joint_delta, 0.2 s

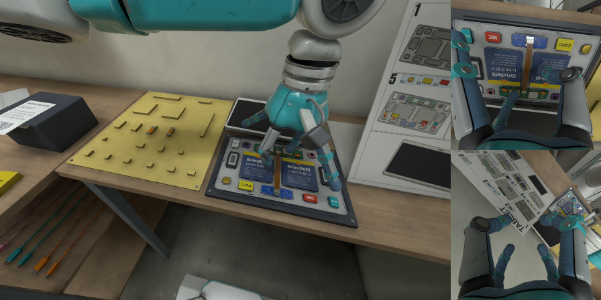R joints 117 52 -85 98 109 -102 -23, 441 -181 382, 10 -26 -96, 1 97 -26, 60, tips 0 -37 123, 36 0 123, 0 36 123, -36 0 123. L joints 67 10 -71 84 66 -91 43, 380 -32 37, -4 0 -100, -77 64 3, 45, tips 0 32 122, 94 0 110, 0 -26 122, -96 0 108. Torso joints 430. Base. Head 13 46. Camera 156 18 260, 68 16 -72, 22 -97 0

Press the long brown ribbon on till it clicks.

R500500500500500500500499t500500500i500500500m500500500r500500500 L504497501486507502558501t500498500i501500499m500499500r501500501 E499499
